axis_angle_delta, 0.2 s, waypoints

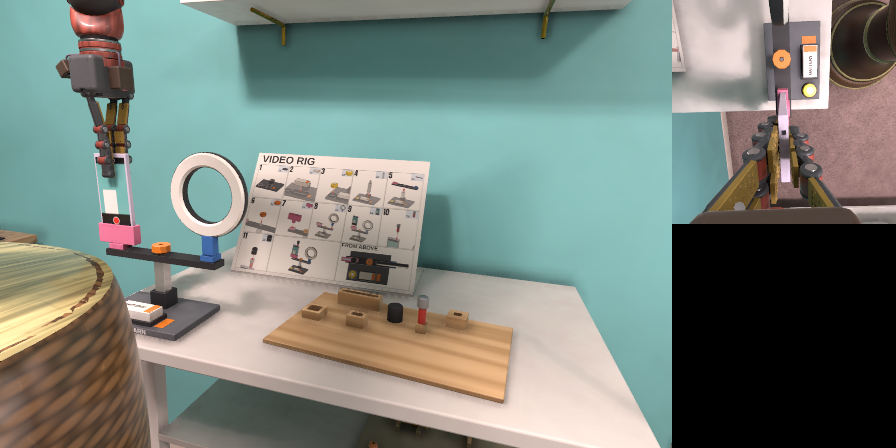R 497 205 1058, 0 -3 -100, -100 2 0, 8. Camera -148 -388 1142, 94 27 -22, 28 -96 3

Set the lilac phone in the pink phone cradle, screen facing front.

position: 0.0 -0.2 -0.5; rotation: 0.98 0.21 0.04 1.0; gripper: 0.0
